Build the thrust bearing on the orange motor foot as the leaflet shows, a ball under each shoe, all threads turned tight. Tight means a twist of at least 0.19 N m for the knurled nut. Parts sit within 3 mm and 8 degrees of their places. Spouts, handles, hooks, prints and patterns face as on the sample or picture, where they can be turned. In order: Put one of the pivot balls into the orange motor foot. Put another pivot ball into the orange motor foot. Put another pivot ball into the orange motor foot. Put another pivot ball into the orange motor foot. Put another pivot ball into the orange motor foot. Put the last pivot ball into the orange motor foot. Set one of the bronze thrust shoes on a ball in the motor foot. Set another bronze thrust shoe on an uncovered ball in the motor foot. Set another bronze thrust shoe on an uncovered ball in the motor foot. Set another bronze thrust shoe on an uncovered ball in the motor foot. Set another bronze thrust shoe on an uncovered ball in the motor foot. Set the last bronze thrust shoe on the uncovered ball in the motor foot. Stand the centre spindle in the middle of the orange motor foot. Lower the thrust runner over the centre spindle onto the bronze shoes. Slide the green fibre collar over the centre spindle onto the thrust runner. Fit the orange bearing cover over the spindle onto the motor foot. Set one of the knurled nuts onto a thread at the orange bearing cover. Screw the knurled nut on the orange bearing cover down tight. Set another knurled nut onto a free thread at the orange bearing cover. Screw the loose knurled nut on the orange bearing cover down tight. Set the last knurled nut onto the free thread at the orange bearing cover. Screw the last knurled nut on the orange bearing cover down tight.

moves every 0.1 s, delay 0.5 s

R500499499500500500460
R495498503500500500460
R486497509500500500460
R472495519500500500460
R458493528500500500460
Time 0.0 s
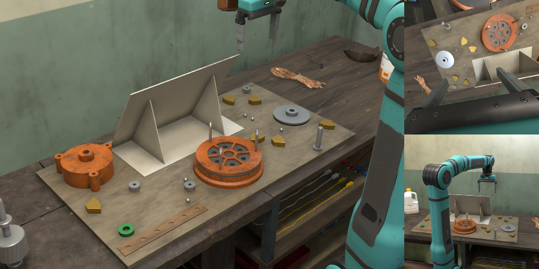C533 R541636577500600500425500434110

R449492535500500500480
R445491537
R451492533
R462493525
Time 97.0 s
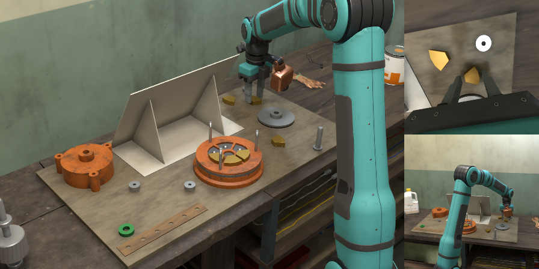C533 R546704624500600500570500571046

R500498499500500500460
R500499499500500500467
hold
R500493499
R500482499500498500500
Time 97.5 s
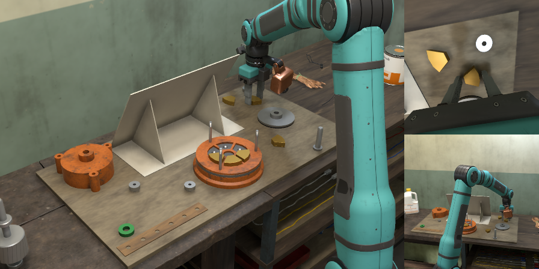C533 R546705624500600500570500571044

R502466496500495500500
R504450492500490500500
R508442483500487500500
R512440474500485500500
R515446463500484500500
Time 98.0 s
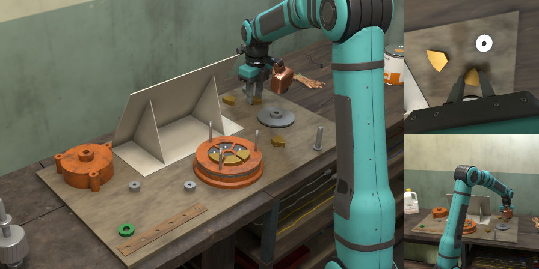C533 R546704624500600500570500571032

R516454453500484500500
R513464445500484500500
R509473439500484500500
R503480436500484500500
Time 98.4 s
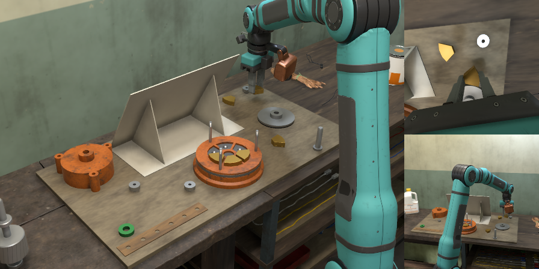C533 R547689621500600500562500578032

R498486434500484500500
R491491433500484500500
R486494434499484500500
R479497435499484500500
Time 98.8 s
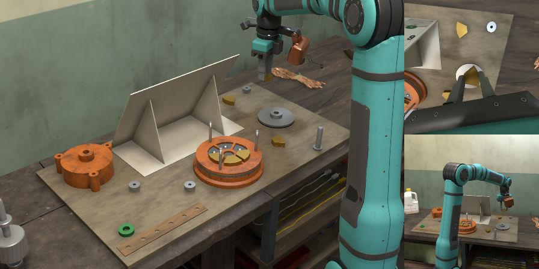C533 R552675606500600500547500588032

R474500438499484500500
R468503441500484500500
R462506444500484500500
R457511449500484500500
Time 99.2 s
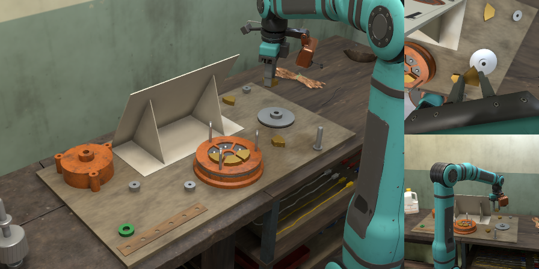C533 R552671585500600501530499595032

R453516455499484500500
R453524462499484501500
R456533471499484501500
R465537480500486501500
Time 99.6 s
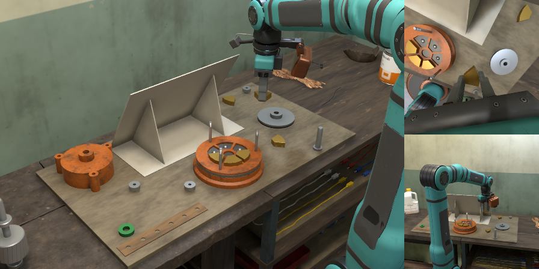C533 R543671565501600500512500599032

R477535489500489500500
R489525495500493500500
R496513498
hold
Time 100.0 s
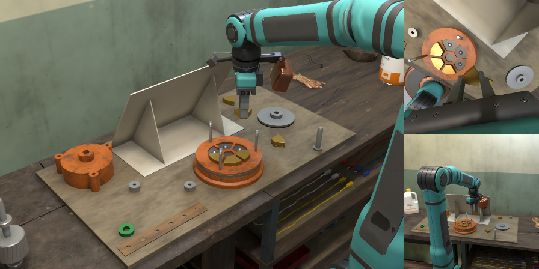C533 R528677550501600500493500600032

hold
hold
hold
hold
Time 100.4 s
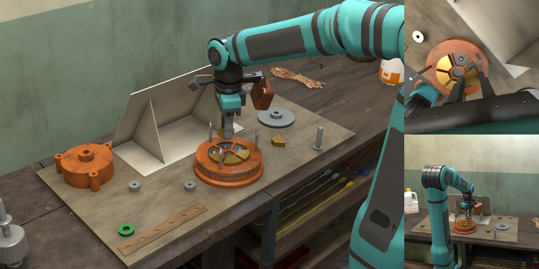C533 R521688546501600500481500598032

R501499500
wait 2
R501502500500500501500
R501505500
R501509500500501501500
R501510499
R501510499
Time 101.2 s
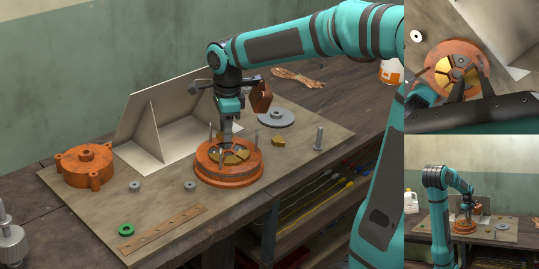C533 R521689546501600500481500598032

R501509499
R500506499
R500504499
hold
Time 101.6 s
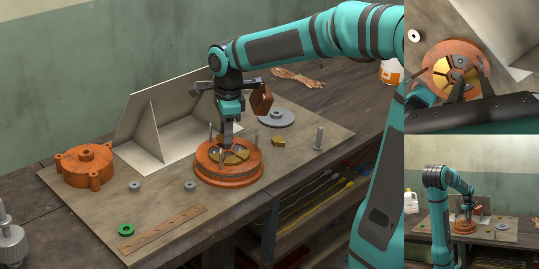C533 R521692546500600500481500598032

hold
hold
R500499500500500500510
R500499500500500500508
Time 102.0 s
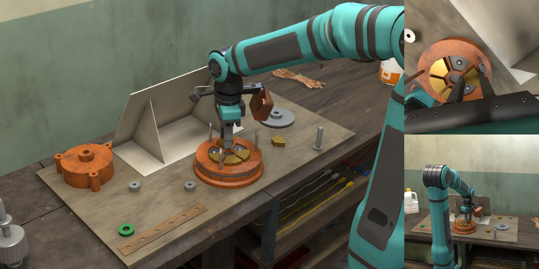C533 R521695546500600500481500598032

hold
R501499499
hold
hold
hold
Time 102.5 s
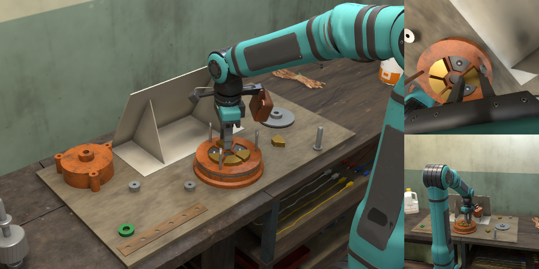C533 R521695546500600500481500598042

R501488500500501500506
R503475500500502500500
R510458502500505499500
R521448505500509498500
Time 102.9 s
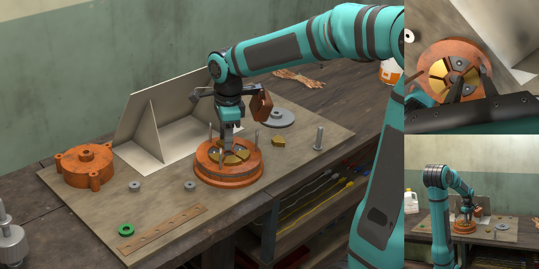C533 R521695546500600500481500598040

R534447512500512497500
R545453518500513497500
R551464527500513497500
R553473534500513497500
R551480543500513497500
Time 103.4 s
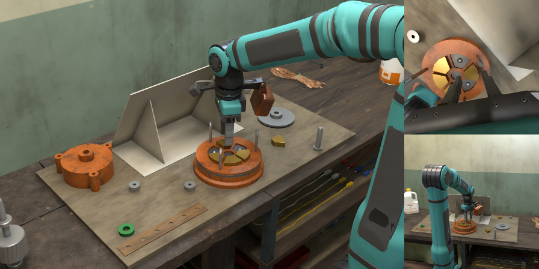C533 R522687546500600500485500599046

R546486550500513497500
R538490557500512497500
R530494563500512497500
R520497567500513496500
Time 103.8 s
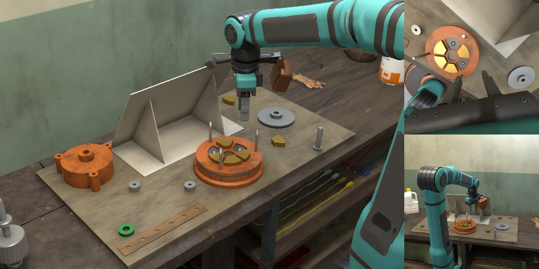C533 R536672553503600500499500600046

R512499569500513496500
R501502568500513496500
R492504567500513497500
R482507564500513497500
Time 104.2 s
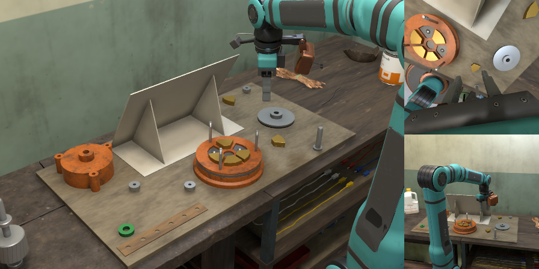C533 R551667570505600498514501599046

R473510561500513498500
R464515555499513498500
R459521548499512498500
R455529539499512498500
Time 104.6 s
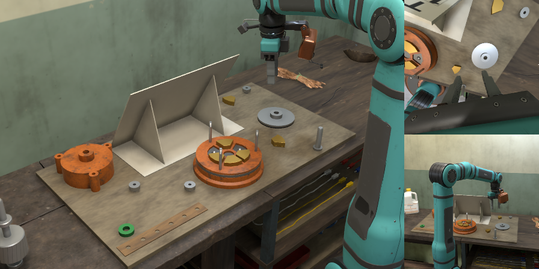C533 R554667592509600497528501596046

R455537531499512498500
R461546522499513498500
R469552515499512498500
R481547508500510498500
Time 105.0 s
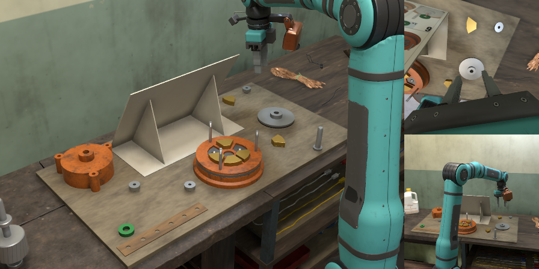C533 R545671612511599494542501591046

R490536502500507499500
R497520499
R500509498500502500500
hold
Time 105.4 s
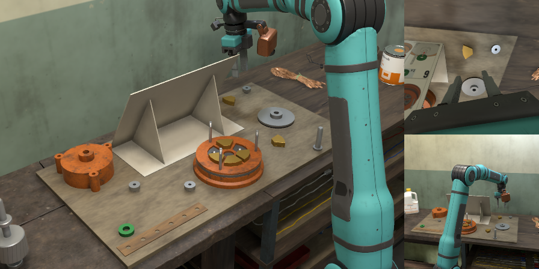C533 R531684623513599491555501584046

hold
hold
hold
hold
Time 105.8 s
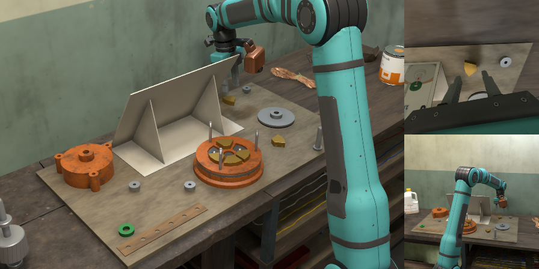C533 R527696624514598489561500579046

hold
R499498499
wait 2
R500505498
R500512499
R500519499
R500520499
R500517499
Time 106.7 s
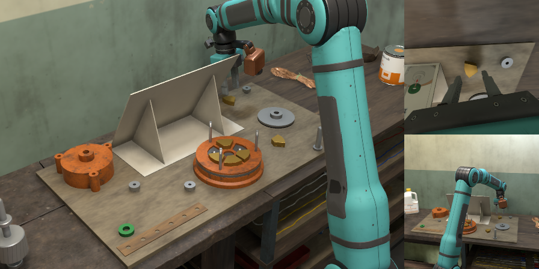C533 R527696624514598489562500579046

R500511499
R500505499
hold
hold
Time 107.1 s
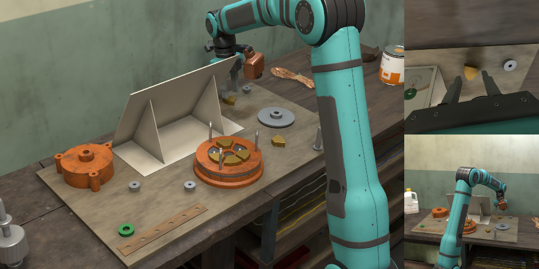C533 R527701624514598489562500579046

hold
R500499499500501500460
R500499499500501500460
R500499499500500500468
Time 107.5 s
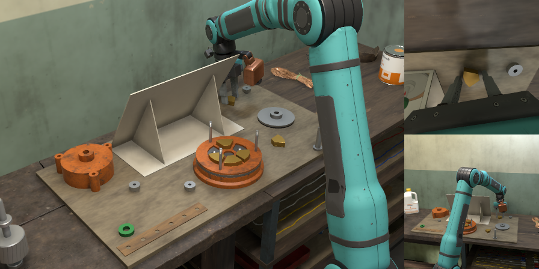C533 R527705624514598489562500579046

hold
R500493498500499500500
R499482497500498500500
R498469494500493500500
R497459490500485500500
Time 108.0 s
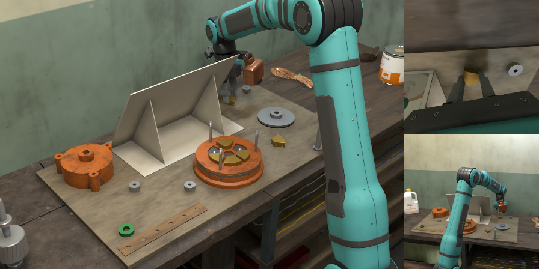C533 R527705624514598489562500578032

R496456487500479500500
R496455485500476500500
R495456485501476500500
R495457485500475500500
R494458485500475500500
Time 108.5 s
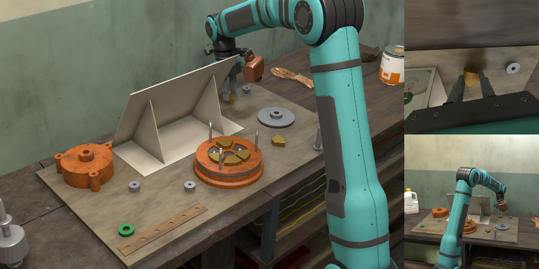C533 R527699623514598489559500581032

R494459485500475500500
R494460485500475500500
R494460484500475500500
R494460483500476501500
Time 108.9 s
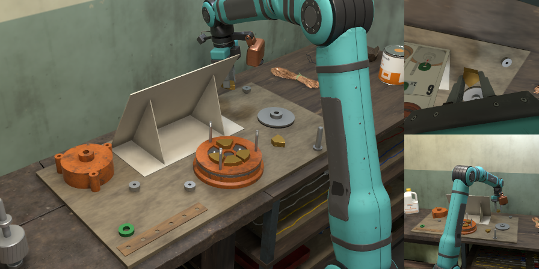C533 R525685619516598494535500594032

R495460482500476501500
R495460481500476501500
R495460480500475500500
R494460478500475500500
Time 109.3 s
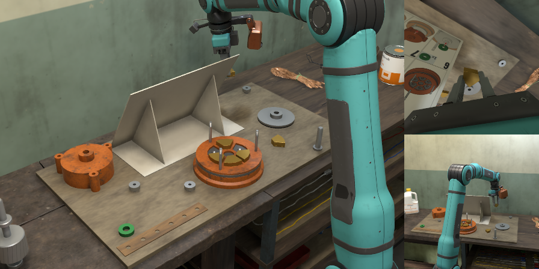C533 R523672614517598498507500600032

R495461476500475500500
R496461471500475501500
R497463465500475501500
R499468457500475501500
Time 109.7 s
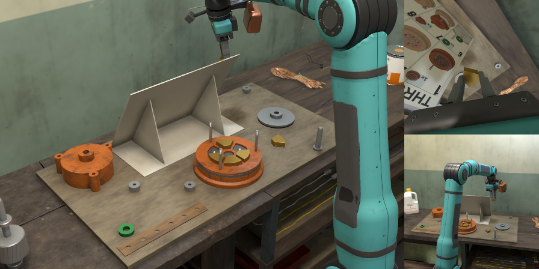C533 R522659609516599503479501598032

R501477451500476501500
R504486447500476501500
R505494445500476501500
R507500444500475500500
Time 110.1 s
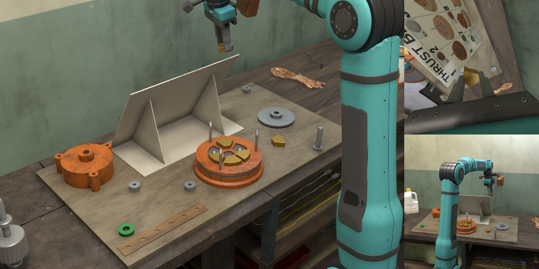C533 R520647601515599508451501587032

R507504444500475500500
R508507444500475500500
R509509445500475500500
R509511445500475500500
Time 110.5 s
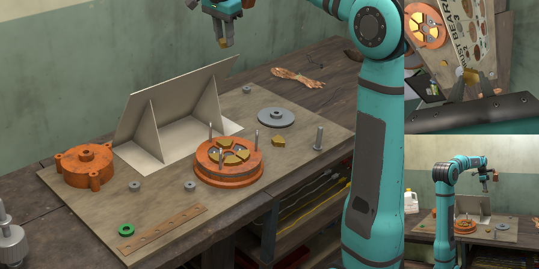C533 R520640585511599511429500570032

R509512446500475500500
R508514448500475501500
R509517452500476501500
R508520458500476501500
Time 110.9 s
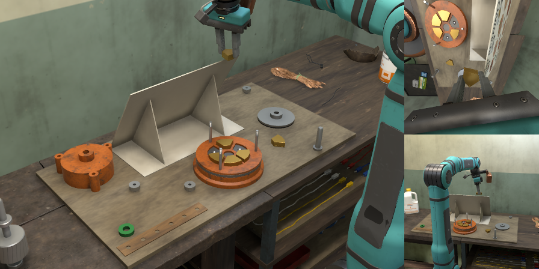C533 R523642567507599514412500547032

R508524464500476500500
R506527471500475500500
R506530477500475500500
R505533484500475500500
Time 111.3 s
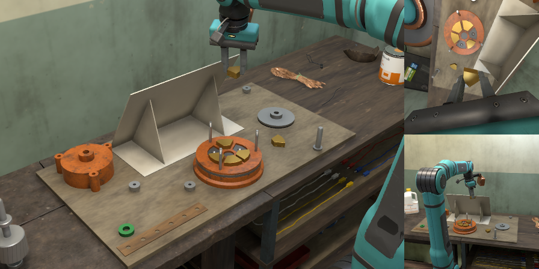C533 R526646549503599516402500520032

R504537490500475500500
R504541497501475500500
R503544503501475500500
R502548510501476500500
